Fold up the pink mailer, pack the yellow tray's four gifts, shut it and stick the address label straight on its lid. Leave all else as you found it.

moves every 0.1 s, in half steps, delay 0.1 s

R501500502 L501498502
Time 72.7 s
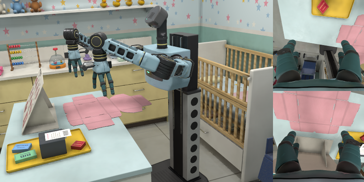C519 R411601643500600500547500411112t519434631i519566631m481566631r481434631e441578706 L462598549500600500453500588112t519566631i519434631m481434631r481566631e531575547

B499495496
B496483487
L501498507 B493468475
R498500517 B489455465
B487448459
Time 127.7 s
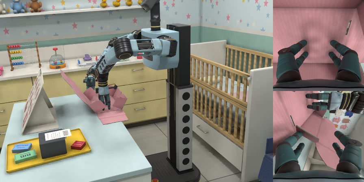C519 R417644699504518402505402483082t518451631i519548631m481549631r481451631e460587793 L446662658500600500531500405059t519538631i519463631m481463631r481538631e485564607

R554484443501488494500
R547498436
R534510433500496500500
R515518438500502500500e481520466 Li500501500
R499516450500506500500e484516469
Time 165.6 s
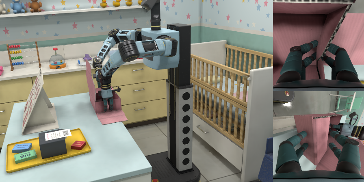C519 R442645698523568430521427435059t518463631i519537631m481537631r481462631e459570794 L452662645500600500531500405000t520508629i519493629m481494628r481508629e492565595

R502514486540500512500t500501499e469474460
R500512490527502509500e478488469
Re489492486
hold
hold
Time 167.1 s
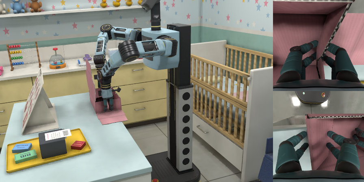C519 R442651695507597478530477407050t518463631i519529631m481531631r481463631e447560774 L452662645500600500531500405000t520508629i519493629m481494628r481508629e492565595

R493516501526500510500t500507499i500492498m500491498r500509499e487508460
R494514502521502507500t500506499i500492499m500492499r500508499
R492514503516502505500t500507499i500491498m500491498r500509498
R494514505514500505500t500507499i500491498m500491498r500510498
R494514505511500504500t500507499i500490498m500491498r500511498
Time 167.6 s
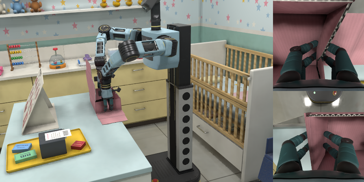C519 R440654696502600495530495405030t518473630i519519630m481519629r481473630e444560764 L452662645500600500531500405000t520508629i519493629m481494628r481508629e492565595

R494512505t500508499i500490498m500491498r500512498
R494510505504500502500t500508499i500490498m500490498r500512498
R492510506503500500500t500508498i500490497m500490497r500513497
R492510506t500509498i500490497m500490497r500514496
R492510506t500509498i500490497m500491497r500514496e500512503
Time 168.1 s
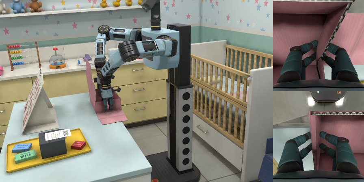C519 R439656697500600500530500405010t518483629i519508628m481508627r481483629e443561762 L452662645500600500531500405000t520508629i519493629m481494628r481508629e492565595

R491508505t500508498i500491497m500491497r500514496e500516510
R491508505t500507498i500490496m500490496r500514495e500520510
R491508505t500507498i500488494m500488495r500514495e500522510
Rt500508497i500486493m500486494r500515494
Ri500485492m500485493r500515493
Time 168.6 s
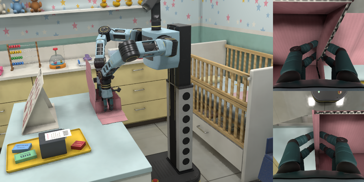C519 R439657698500600500530500405004t518487628i519507628m481507628r481487628e443563764 L452662645499600500531500405000t520508629i519493629m481494628r481508629e492565595

Rt500509497i500483492m500483492r500516493
Rt500509496i500482491m500482491r500518492
Rt500510496i500481490m500481490r500519491
Rt500511495i500480489m500480489r500520490
Ri500479488m500479488r500521490
Rt500512495r500522489
Rt500513494i500478487m500478487r500523488
R496510501t500511495i500480489m500480489r500520490
R496512501t500508496i500484491m500484491r500516492
R497514500t500507498i500486493m500486493r500514494
R499514498t500505498i500488494m500488494r500512495
Rt500505499i500490496m500490496r500511496
Rt500505499i500491496r500510496
Rt500504499m500491497
R498514501i500492497m500492497r500510497
Ri500493497r500510497
Rm500493497r500509497
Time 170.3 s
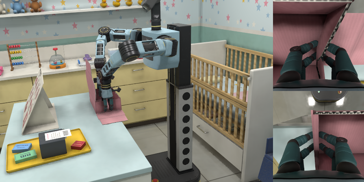C519 R439657698500600500530500405005t518486629i519507628m481507628r481486629e443564764 L452662645499600500531500405000t520508629i519493629m481494628r481508629e492565595

hold
Rt500504499i500494498
Rm500494497
Rr500508497
Rt500503499i500494498m500494498
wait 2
Rt500502500i500497499m500497499r500504499
Rt500499500i500500499m500500499r500499500
Rt500498500i500502500m500502500r500498500
Rt500496500i500504500m500504500r500496500
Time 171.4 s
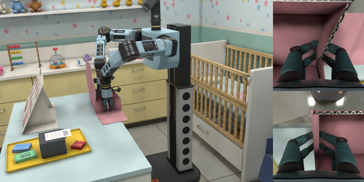C519 R439658698500600500530500405006t518485629i519508628m481508628r481486629e443564764 L452662645500600500531500405000t520508629i519493629m481494628r481508629e492565595

hold
R500502500t500499500r500498500
Rr500501500
hold
hold
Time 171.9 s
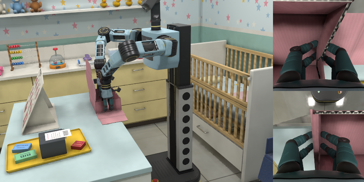C519 R439658698500600500530500405014t518482629i519512629m481512628r481482629e443565764 L452662645500600500531500405000t520508629i519493629m481494628r481508629e492565595

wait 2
Rm500499499
hold
Ri500499500
hold
Rm500498500
hold
R500500500501500502500i500498499
Rt500495501i500509501m500509501r500495501
Rt500494501i500513502m500513502r500493502
Rt500494501i500515502m500515502r500493502
Rt500496501i500512501m500512502r500495501
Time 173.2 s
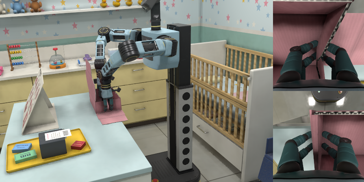C519 R439658698500600500530500405027t518478630i519521630m481521630r481479630e443564763 L452662645500600500531500405000t520508629i519493629m481494628r481508629e492565595

Ri500509501m500509501r500497501
hold
R497494500
R496478501i500499500m500500501r500499500
R496460501i500497500m500498500
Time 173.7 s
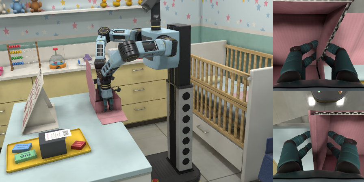C519 R439658698500600500530500405041t518475631i519532631m481532631r481475631e443564763 L452662645500600500531500405000t520508629i519493629m481494628r481508629e492565595

R494444502i500496500m500495500
R493436501i500495500m500494500
R493432501i500495500
R491436507m500496499
R487448515m500497499
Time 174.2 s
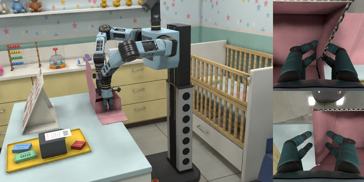C519 R438648698499600500530500405037t518475631i519528631m481528632r481475631e445560767 L452662645500600500531500405000t520508629i519493629m481494628r481508629e492565595

R482466526
R480484530m500499500
R484496528m500500501
hold
hold
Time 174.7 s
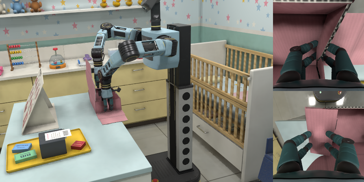C519 R435641703500600500530500405035t518475631i519526631m481525631r481474631e447557773 L452662645500600500531500405000t520508629i519493629m481494628r481508629e492565595

hold
Ri500499499
Rm500500499
hold
hold
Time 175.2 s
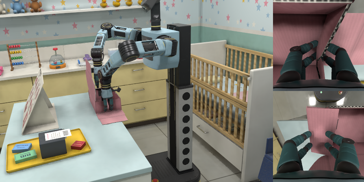C519 R434641704500600500530500405034t518475631i519525631m481525631r481474631e447557773 L452662645500600500531500405000t520508629i519493629m481494628r481508629e492565595

hold
R497492512493500498500t500488500i500512500m500512500r500489500
R496484524485500494500
R500486533469500489500
R506494534455500484500i500505500r500495500
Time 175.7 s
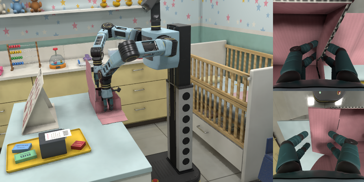C519 R434639706502600493530493405055t518464631i519535631m481535631r481465631e450558780 L452662645500600500531500405000t520508629i519493629m481494628r481508629e492565595

R509502531445500482500
R510506530441500480500
R508512527440498478500
R506516524438500479500
R500522520438500479500
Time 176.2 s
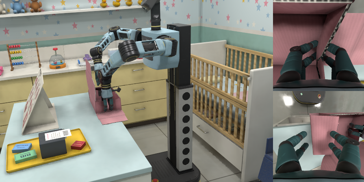C519 R437640711515588455527453416058t518463631i519537631m481537631r481463631e463568799 L452662645500600500531500405000t520508629i519493629m481494628r481508629e492565595

R496526518438500479500
R493530518438500479500
R491532515438500479500
R493532513438502479500
R495530504440502481500
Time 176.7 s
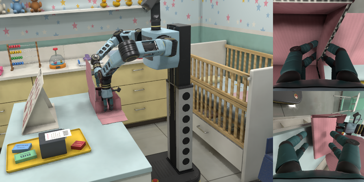C519 R436644714525563426519422440058t518463631i519537631m481537631r481463631e469574804 L452662645500600500531500405000t520508629i519493629m481494628r481508629e492565595

R502524480444502483500
R511514456452502487500
R518496438475502494500e477518477
R521478433498502501500
R521474436521500507500 L503520500
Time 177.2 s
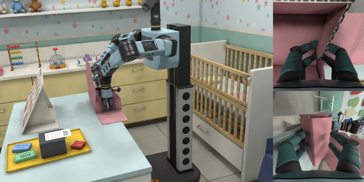C519 R438647708529534411511406468058t518463631i519537631m481537631r481463631e465582800 L452662645500600500531500405000t520508629i519493629m481494628r481508629e492565595

R520480441534500511500 L503514500
R516490452545500516500r500501500 L502508499
R513498465552500518500 L500502500
R511504471559500520500t500501500 L500498500
R509508475559500520500e458442456 L500496500m500506498
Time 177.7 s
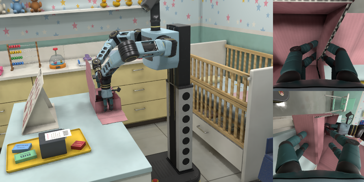C519 R441645698525562426519422441059t518463631i519537631m481537631r481462631e460573796 L452662645500600500531500405000t520508629i519492629m481494628r481508629e492565595

R507512479553502520500r500501500e460454452 Lm500510496
R505512484543502517500e465470451 Lm500513494
R504510489530502512500e475482464 Lm500514493r500485492
Lm500515492
Rr500502500 Lm500516491
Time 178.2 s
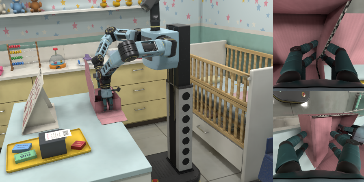C519 R442647695518582445525443422058t518463631i519537631m481537631r481462631e455567790 L452661645500600500531500405000t521508629i519493629m481494629r481508630e492565595

hold
Rt501501501
Rr500502501
R503506498510498503500i500495500m500495500r500501500e491500489
R504510495526498508500t500500499e477490464
R501514492541500514500i500495500m500495500e464476434
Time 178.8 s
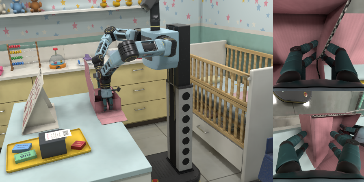C519 R442648695516584449526446420057t519463632i519535631m481535631r481463631e453566787 L452661645500600500531500405000t521508629i519493629m481494629r481508630e492565595

R500518490552500518500i500495500m500495500r500499500
R498520494552500518500i500495500m500495500r500500501
R496518495546500517500i500495500m500495500
R497518500539500515500i500495500m500495500
R497516502533500513500i500496500m500495500r500500499
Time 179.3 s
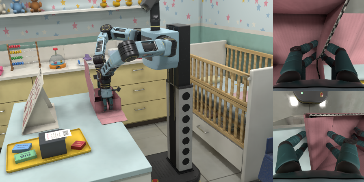C519 R441651695507597478530477407050t519462631i519529631m481528631r481462632e446559771 L452661645500600500531500405000t521508629i519493629m481494629r481508630e492565595

R497514502527500509500i500500501m500500501
R495514504521500507500t500506500i500492499m500492499r500509499
R495514504518500507500m500492498e491512469
R496514505514500505500t500507500i500491498m500491498r500509499e493518485
R498512507511500504500t500506499i500492498m500492498r500507499e495520486
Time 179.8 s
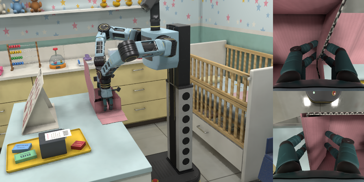C519 R440654695502600494531493405041t519467631i519523631m481523631r481467631e444558763 L452661645500600500531500405000t521508629i519493629m481494629r481508629e492564595

R496510508508500504500t500506499i500492498m500492498r500507499
R493508508t500505500i500493499m500493499r500506500
R495508509t500505500i500493499m500493499r500506499
R495508509503500500500t500506499i500492498m500492498r500508498
R495506509t500506499i500491497m500490497r500509498
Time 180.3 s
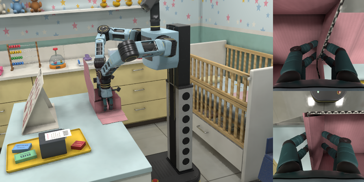C519 R439656697500600499531499405024t519475630i519515629m481515629r481476630e443561762 L452661645500600500531500405000t521507629i519493629m481494629r481508629e492565595

R495504509t500506499i500490497m500490497r500509498
R496504508t500506499i500490497m500490497r500509498e500512510
R498502507t500506499i500491497m500490497r500509498e500514510
R498502504t500507499i500491497m500490497r500510498
Rt500506498i500489496m500488495r500510497
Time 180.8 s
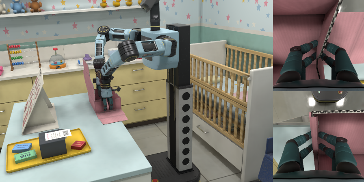C519 R438657698500600500531500405006t519484629i519506627m481506628r481485628e443562763 L452661645500600500531500405000t521507629i519493629m481494629r481508629e492564595

Rt500507498i500488495m500487494r500511496
Ri500487494m500486493r500512495
Rt500508497i500486492m500485492r500514494
Ri500485492m500484492r500515494
Rt500509496i500484491m500483490r500516493
Rt500507497i500488493m500487493r500513495
R500506500t500502499i500496498m500495498r500504498
R500508500t500499500i500501500m500501500r500499500
Rt500497500i500503500m500503500r500497500
R500508500t500497500i500503500m500503500r500497500
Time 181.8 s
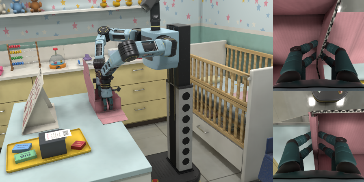C519 R437657698500600500531500405006t519484629i519506628m481506628r481484628e443563763 L452661645500600500531500405000t521507629i519492629m481494629r481508629e492565595

R502504499
Rt500501500i500501500m500501500r500501500
Rt500502500r500502500
hold
hold
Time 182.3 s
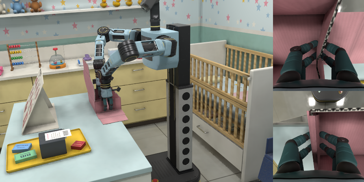C519 R437659698500600500531500405011t519483629i519510628m481510629r481483629e443563763 L452661645500600500531500405000t521507629i519492629m481494629r481508629e492564595

Rt500501500
hold
R504500502i500499500m500499499r500502500
Rt500502500
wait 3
Rt500494501i500512501m500512501r500494501
R502500503t500491502i500517502m500516502r500491502
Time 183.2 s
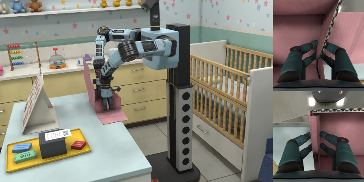C519 R437659698500600500531500405010t519484629i519510629m481510628r481484629e443563763 L452661645500600500531500405000t521507629i519492629m481494629r481508629e492564595

Rt499491502i500518502m500518502r500490502
Ri500514501m500514502r500494501
Rt500498500i500510500m500509501
Ri500506500
Ri500499500
